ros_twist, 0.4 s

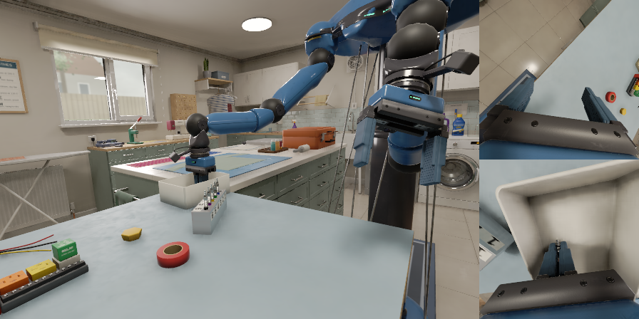R 669 -36 22, 0 0 -100, 55 -84 0, 9. L 442 459 175, 42 27 -87, 87 -39 30, 94. Camera 775 722 256, -30 -94 -17, -95 31 -4

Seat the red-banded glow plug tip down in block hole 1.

right_twist: {linear: {x: -0.011, y: 0.031, z: 0.145}, angular: {x: 0.27, y: -0.35, z: 0.02}}
right_gripper: {position: 0.000}
left_twist: {linear: {x: 0.000, y: 0.000, z: 0.000}, angular: {x: 0.00, y: 0.00, z: 0.00}}
left_gripper: {position: 0.094}
